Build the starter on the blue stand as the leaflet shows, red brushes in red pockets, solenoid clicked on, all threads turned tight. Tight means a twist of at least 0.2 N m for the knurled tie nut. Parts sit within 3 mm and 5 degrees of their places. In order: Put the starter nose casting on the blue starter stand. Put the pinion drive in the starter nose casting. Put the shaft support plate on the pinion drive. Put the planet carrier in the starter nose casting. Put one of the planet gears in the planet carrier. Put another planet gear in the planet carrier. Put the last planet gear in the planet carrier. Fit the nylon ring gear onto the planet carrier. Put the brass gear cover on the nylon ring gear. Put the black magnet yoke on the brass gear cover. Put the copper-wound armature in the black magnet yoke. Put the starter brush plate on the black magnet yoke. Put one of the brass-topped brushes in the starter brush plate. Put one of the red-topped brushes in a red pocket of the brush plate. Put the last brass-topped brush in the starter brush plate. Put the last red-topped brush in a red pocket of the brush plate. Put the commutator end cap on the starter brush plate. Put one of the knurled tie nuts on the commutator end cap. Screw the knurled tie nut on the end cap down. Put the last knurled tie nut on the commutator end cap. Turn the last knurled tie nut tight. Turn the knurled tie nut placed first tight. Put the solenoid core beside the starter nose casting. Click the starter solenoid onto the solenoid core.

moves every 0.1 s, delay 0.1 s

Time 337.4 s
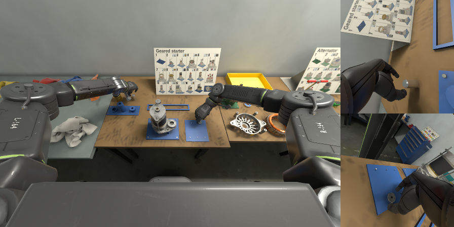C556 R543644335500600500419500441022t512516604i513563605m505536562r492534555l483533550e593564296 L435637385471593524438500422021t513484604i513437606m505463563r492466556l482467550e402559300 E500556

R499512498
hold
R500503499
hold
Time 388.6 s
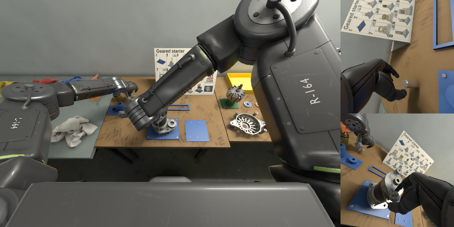C556 R483602314500600500524500597019t513517604i513560605m505537557r492536548l482534545e538517305 L435637385471593524437500422021t513484604i513437606m505463563r492466556l482467550e403559300 E500556

R501499498500442500500m500500504r500497504e551505505
R501499498500440500500r500499503l500500501e566524509
R501500498500440501500l500500501
R502500499500440501500l500500501
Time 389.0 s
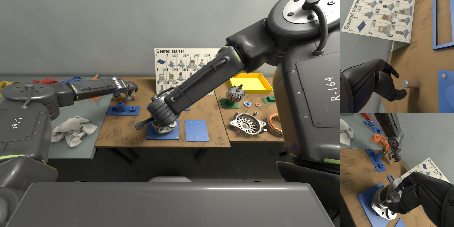C556 R482602314502600499457501590019t513517604i513561605m505536561r492533553l482533548e553518307 L435637385471593524437500422021t513484604i513437606m505463563r492466556l482467550e402559300 E500556

R501500499500440501500m500500501r500500502l500500501
R501500498500444501500l500500501e505472487
R500500497499452501500i500500501e473451481
R499499499500460502500l501500501e435435470
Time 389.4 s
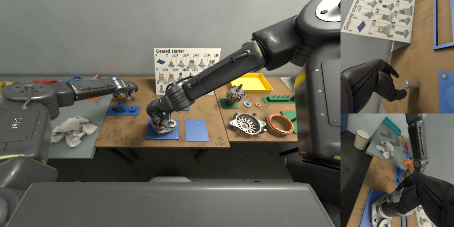C556 R482603313502600500409501540019t513517604i513561605m505536562r492533555l482533549e565517304 L435637385471593524438500422021t513484604i513437606m505463563r492466556l482467550e402559300 E500556

R498497503501464502500e429446470
R500496503501463502500i500499500e449473482
R503499498499459499500e474498497
R505500498499454498500t499502500e490514509
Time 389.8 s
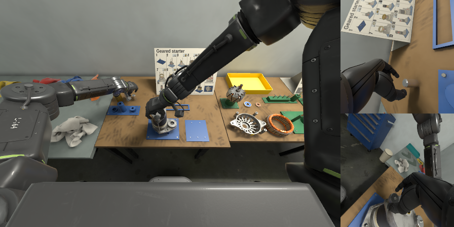C556 R482602314498600501400499494021t513516605i512562606m505536562r492533556l482533550e547500296 L435637385471593524438501422021t513484604i513437606m505463563r492466556l482467550e403559300 E500556

R505501499500448498500e497525517
R504501500500454499500e500526517
R503501500500472499500e501519512
hold
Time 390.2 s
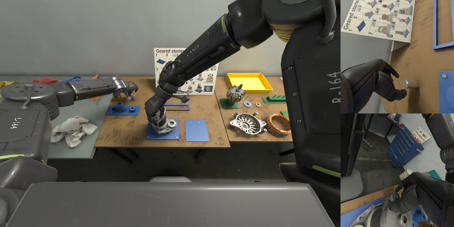C557 R482602313499600500419500441019t513517605i513561606m505536562r492533556l482533550e544506300 L435637385471593524438500422021t513484604i513437606m505463563r492466556l482467550e402559299 E500556

hold
hold
hold
Rt500505500i500494500
Re502504503
